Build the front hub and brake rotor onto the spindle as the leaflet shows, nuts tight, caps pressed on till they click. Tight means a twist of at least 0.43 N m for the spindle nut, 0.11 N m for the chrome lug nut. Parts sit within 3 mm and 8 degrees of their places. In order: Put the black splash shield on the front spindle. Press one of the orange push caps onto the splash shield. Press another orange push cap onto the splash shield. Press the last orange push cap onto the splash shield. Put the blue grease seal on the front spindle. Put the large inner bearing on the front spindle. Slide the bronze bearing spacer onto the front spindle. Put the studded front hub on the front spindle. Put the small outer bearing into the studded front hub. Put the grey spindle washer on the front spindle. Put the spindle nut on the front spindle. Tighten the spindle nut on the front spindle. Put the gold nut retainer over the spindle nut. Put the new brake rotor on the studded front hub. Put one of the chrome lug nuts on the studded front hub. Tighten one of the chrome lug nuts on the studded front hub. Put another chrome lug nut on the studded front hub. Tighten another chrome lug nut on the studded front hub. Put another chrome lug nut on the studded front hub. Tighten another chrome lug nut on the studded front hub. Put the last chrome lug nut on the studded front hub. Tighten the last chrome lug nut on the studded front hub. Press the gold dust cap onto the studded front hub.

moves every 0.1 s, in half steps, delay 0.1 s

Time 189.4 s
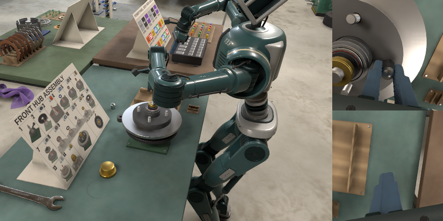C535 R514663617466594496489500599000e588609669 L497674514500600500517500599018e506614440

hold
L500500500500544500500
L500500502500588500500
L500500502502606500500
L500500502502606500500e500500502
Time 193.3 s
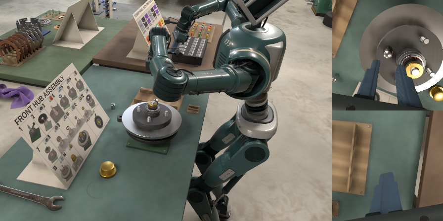C535 R514663617466594496489500599000e588609669 L497653514500600500506500400025e507607440

hold
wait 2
L500500500
B500502503
B500506513
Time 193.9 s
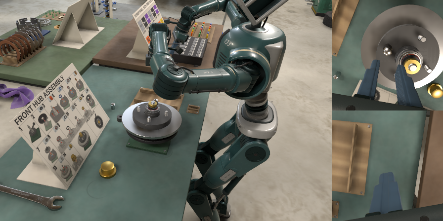C535 R514663617466594496489500599000e588609669 L497652514500600500506500400025e507606440

B500513528
B499520542
B499525554
B499529563
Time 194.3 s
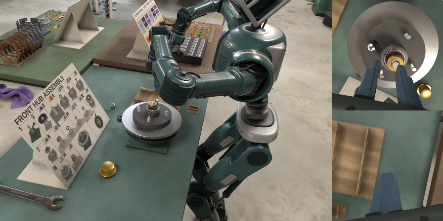C535 R505663603467594493480500598000e572609660 L498652499500600500516500401025e517606423

L500500500 B499533570
B499534573
B499534573
B499533572
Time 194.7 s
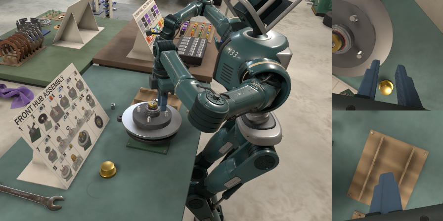C535 R491663568469594486460500592000e543609637 L505652465500600500536500407025e540606394

B499530565
B499527558
B499522546
B500515533
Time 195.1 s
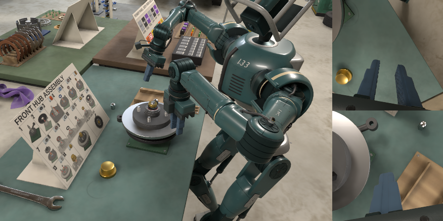C535 R484663535472594481443500582000e524609615 L518652437500600500553500415025e563606375

B500508519
hold
hold
hold
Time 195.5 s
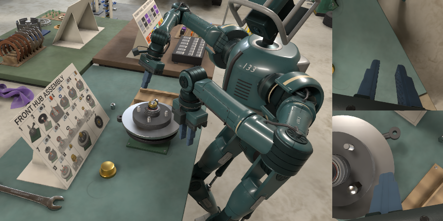C535 R484663527473594479440500580000e521609610 L522652430500600500557500418025e568606372

hold
hold
R481508517498506502537
R459516535498512506500
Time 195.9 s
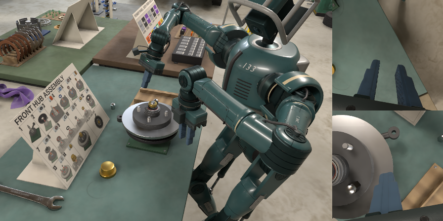C535 R483663528473594479440500580000e522610611 L522652431500600500556500417025e568606372

R438526555495518508500
R422532568493524510500
R416536576493526511500
R414536578495526512500
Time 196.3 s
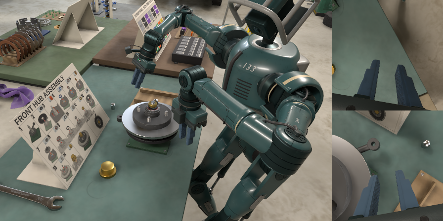C535 R469669540464591480452501588034e528615616 L522651431500600500556500417025e568606372

R412536579495528512500
R410536579495528514500
R409536581497528514500
R412534579497526514500e489502491
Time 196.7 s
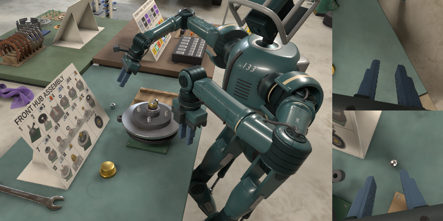C535 R450677557453587485470501596037e529618617 L522651431500600500556500417025e568606372

R412534579497526514500e479496486
R410534579499528516500
R412536579499528516500
R414536578499528514500
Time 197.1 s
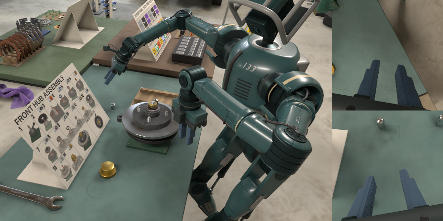C535 R432684575443582494490500600037e524618613 L522651431500600500556500417025e568606372

R412534579501528514500
R412534579501526514500
R414536578501526514500
R418532574501526514500e444524444
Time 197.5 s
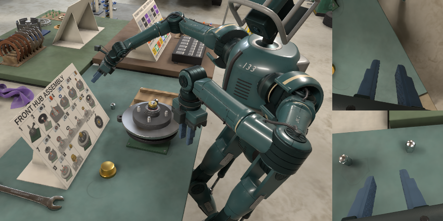C535 R413692592435576506510500600037e514622605 L522652431500600500556500417025e568606372

R433526559501520510500
R451518540501514508500
R474510520502508506500
hold
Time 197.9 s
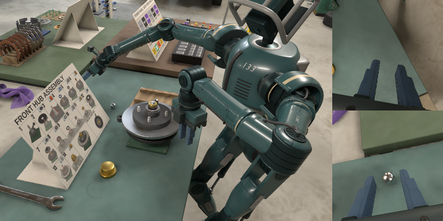C535 R402697604432572515522500598037e507626597 L522652431500600500556500417025e568606372

R498498498500502500500
hold
R498500498
R498502500
